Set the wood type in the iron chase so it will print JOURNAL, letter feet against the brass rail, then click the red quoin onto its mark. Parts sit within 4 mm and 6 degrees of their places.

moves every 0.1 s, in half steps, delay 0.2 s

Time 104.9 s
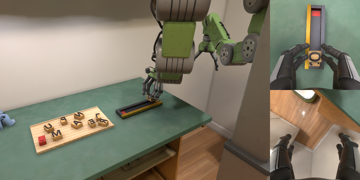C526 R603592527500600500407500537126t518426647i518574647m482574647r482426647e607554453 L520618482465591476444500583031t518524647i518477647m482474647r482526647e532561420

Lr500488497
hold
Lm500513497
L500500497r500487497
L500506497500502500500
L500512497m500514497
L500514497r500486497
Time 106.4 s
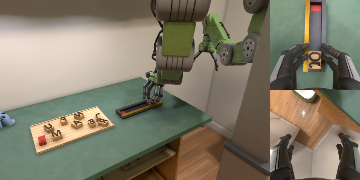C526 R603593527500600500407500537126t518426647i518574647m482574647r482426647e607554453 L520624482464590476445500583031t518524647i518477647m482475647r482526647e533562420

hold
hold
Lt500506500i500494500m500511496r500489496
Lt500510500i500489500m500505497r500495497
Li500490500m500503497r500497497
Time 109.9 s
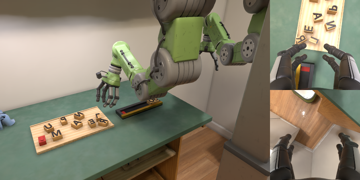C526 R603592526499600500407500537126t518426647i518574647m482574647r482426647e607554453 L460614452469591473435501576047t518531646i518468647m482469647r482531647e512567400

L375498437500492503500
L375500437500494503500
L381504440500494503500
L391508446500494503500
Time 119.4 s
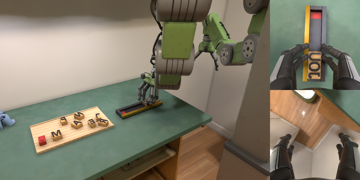C526 R603593527500600500407500537126t518426647i518574647m482574647r482426647e607554453 L514624478465591476444500583031t518524646i518476647m482475647r482525647e530565416

Lm500505497r500496497
Lm500503498r500497498
Lm500502499r500499499
Lm500500499r500500499
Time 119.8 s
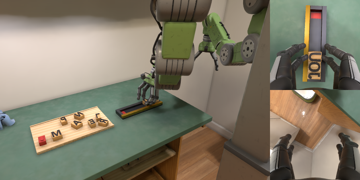C526 R603593527500600500407500537126t518426647i518574647m482574647r482426647e607554453 L514625478465591476444500583051t518533646i518466647m482474645r482526645e530565416

Lm500499500r500501500
Lm500498501r500502501
Lm500497501r500503501
Lm500495501r500505502
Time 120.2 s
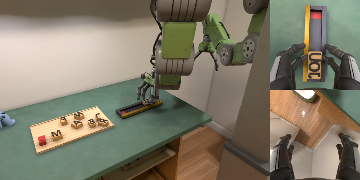C526 R603592527500600500407500537126t518426647i518574647m482574647r482426647e607554453 L514625478465591476444500583052t518534646i518466647m482473645r482528644e530565416

Lm500495501r500505501
hold
Lm500497501
hold
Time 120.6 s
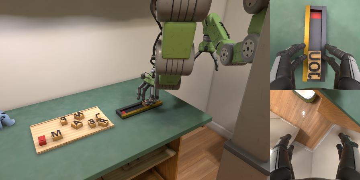C526 R603593527500600500407500537126t518426647i518574647m482574647r482426647e607554453 L514625478465591476444500583052t518534646i518466647m482468646r482532646e530565416

L500494497t500499500i500502500m500502500r500498500
L500484497t500493499i500510498m500510499r500490499
L494470492t500487497i500519495m500519495r500482496
L484458484500496500500t500484496i500523494m500522494r500478494
L466456469498488499500t500504501i500494501m500493501r500506501
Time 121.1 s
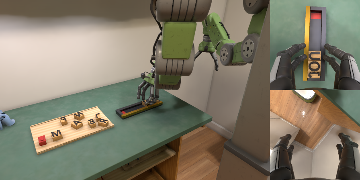C526 R603593527500600500407500537126t518426647i518574647m482574647r482426647e607554453 L514622478465591477444500583043t518530646i518471646m482472646r482529646e530565415

L443464450497480500500i500487504
L421476432497474500500i500484504
L409490422496470502500
L405498418496468502500
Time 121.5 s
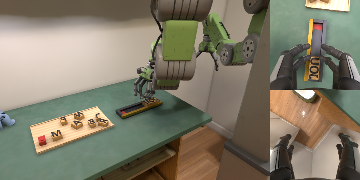C526 R603593527499600500407500537126t518426647i518574647m482574647r482426647e607554453 L507615472467591474438500578036t518527646i518476645m482476645r482524645e527564411

L404500415495468503500
L404504415493466505500
L404510415493468505500
L408514420493470505500
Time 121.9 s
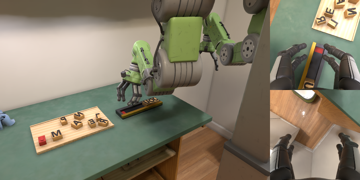C526 R603592526499600500407500537126t518426647i518574647m482574647r482426647e607554453 L488613455474590465422501562046t518531646i518469647m482469646r482531646e520564401

L417516428493472505500
L434514442493478505500
L456510458496486505500
L476506475497492503500
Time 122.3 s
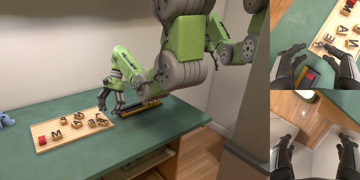C526 R603592526499600500407500537126t518426647i518574647m482574647r482426647e607554453 L467617437481588456409501541046t518531646i518469647m482469646r482531646e513566395

hold
hold
hold
L498500499
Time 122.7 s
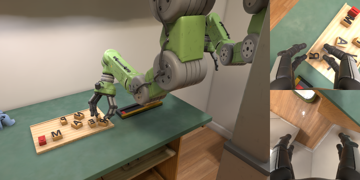C526 R603592526500600500407500537126t518426647i518574647m482574647r482426647e607554453 L462618432483587453407501536046t518531646i518469647m482469646r482531646e512567395

hold
hold
hold
L501506496
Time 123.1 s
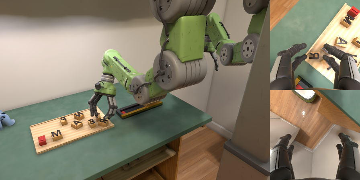C526 R603592527500600500407500537126t518426647i518574647m482574647r482426647e607554453 L462618432482586453407500536046t518531646i518469647m482469646r482531646e512567395

L501514496502498501500
L501524496e501508498
L500530497e500506500
L500526497
L501518498
